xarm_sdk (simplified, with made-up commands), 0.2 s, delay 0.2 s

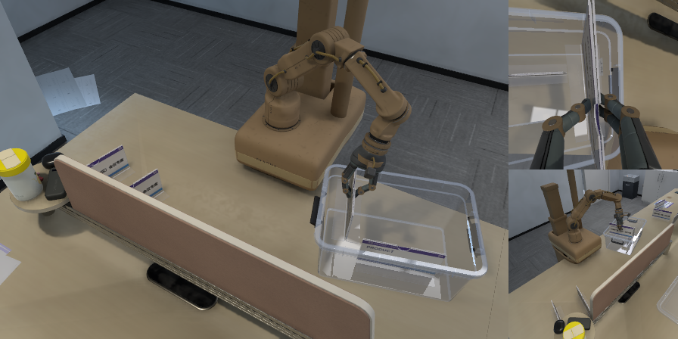R 280 306 216, 32 -13 -94, 26 -94 22, 0, tips 0 -8 121, 10 5 122, -10 5 122. Camera 955 431 949, -61 -36 -71, -50 87 -1
arm.set_servo_cartesian([279.6, 306.1, 215.8, 167.0, -15.4, 19.1])
arm.set_gripper_position(0)
arm.move_thumb(0.0, -7.6, 120.7)
arm.move_index(9.7, 5.4, 122.4)
arm.move_middle(-9.7, 5.0, 122.3)

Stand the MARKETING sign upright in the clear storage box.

arm.set_servo_cartesian([281.5, 307.4, 134.7, 167.8, -15.3, 17.8])
arm.move_thumb(0.0, 19.4, 102.7)
arm.move_index(9.7, -19.5, 106.4)
arm.move_middle(-9.7, -17.7, 108.9)
